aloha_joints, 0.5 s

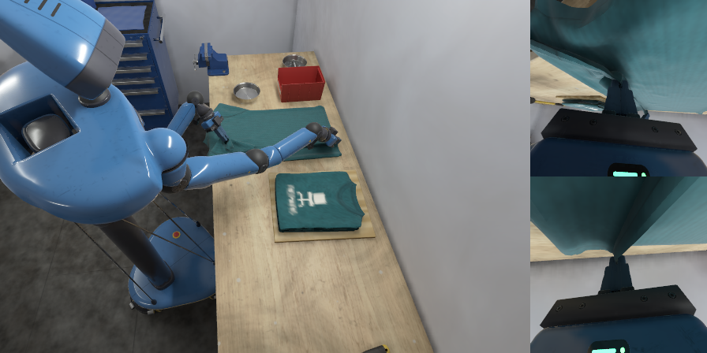R joints 4 54 37 -11 -43 14, 877 -302 920, 74 -18 -65, 24 97 0, 2. L joints -3 7 124 39 -110 -48, 471 66 931, 19 -60 -78, 95 31 0, 4. Torso joints 615. Base. Camera -82 -768 1991, 41 41 -81, 73 -68 3
[-0.045, 0.131, 2.157, 0.680, -1.923, -0.845, 0.04, 0.073, 0.950, 0.639, -0.188, -0.745, 0.250, 0.02, 0.615, 0.000, 0.000, 0.000]

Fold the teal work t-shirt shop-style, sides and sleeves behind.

[-0.045, 0.093, 2.174, 0.645, -1.923, -0.873, 0.06, 0.069, 0.961, 0.593, -0.187, -0.716, 0.244, 0.03, 0.615, 0.000, 0.000, 0.000]
